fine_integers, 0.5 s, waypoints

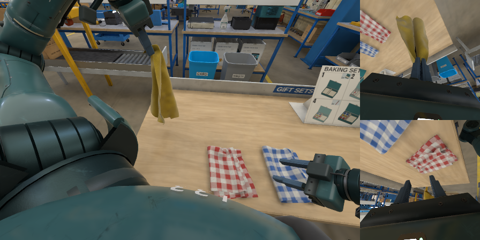R 419 -62 162, 16 65 -74, -96 -6 -27, 48. L 341 392 418, 38 5 -92, 29 94 17, 3. Base. Head 41 46. Camera 90 53 552, 52 46 -72, 66 -75 0
41860,-6247,16209,-18624,15847,4225,4818,34108,39249,41825,4463,27203,1578,265,0,0,0,7207,7982

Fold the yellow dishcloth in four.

43490,-7814,17839,-14721,18000,4865,4818,34356,38515,41277,3185,26957,1912,0,4,-29,3,7205,7982
